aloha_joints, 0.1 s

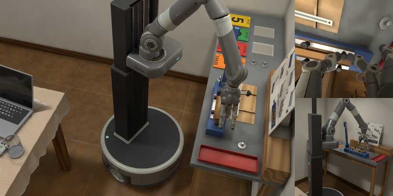R joints -25 30 -27 117 11 43 27, 532 10 100, 0 -1 -100, 57 -82 0, 12, tips 0 -19 175, 30 98 175, 0 16 177, -30 97 175. Torso joints 784. Base. Camera 921 -1196 1495, -40 54 -74, 79 61 2
[-0.432, 0.527, -0.478, 2.049, 0.185, 0.758, 0.468, 0.08, 0.000, -0.019, 0.175, 0.030, 0.098, 0.175, 0.000, 0.016, 0.177, -0.030, 0.097, 0.175, 0.784, 0.000, 0.000, 0.000]

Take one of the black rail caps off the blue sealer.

[-0.434, 0.524, -0.480, 2.052, 0.183, 0.759, 0.469, 0.00, 0.000, 0.000, 0.166, 0.030, 0.094, 0.177, 0.000, -0.014, 0.162, -0.030, 0.094, 0.176, 0.784, 0.000, 0.000, 0.000]
